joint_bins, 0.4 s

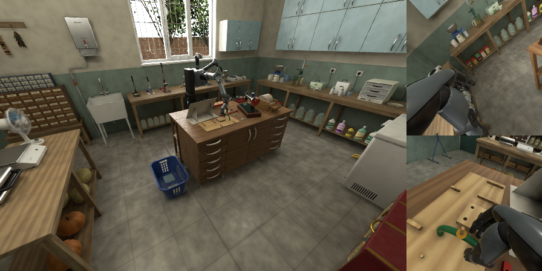R joints 16 103 -122 53 -22 32 -67, -10 -864 73, 17 -35 -92, -99 -5 -16, 31, tips 17 23 123, 26 71 125, 6 70 124, -13 40 66. L joints 59 52 -29 110 54 -99 50, 618 174 410, 0 0 -100, -100 0 0, 96, tips 17 13 122, 29 -106 123, 6 -107 125, -18 -107 121. Torso joints 704. Base. Camera -1190 -2324 895, 42 74 -53, 86 -50 -2

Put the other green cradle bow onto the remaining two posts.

128 128 128 128 128 128 128 57 128 131 128 128 124 128 128 124 128 128 128 128 128 128 128 128 128 128 128 255 128 128 128 128 128 128 128 128 128 128 128 128 128 128 128 128
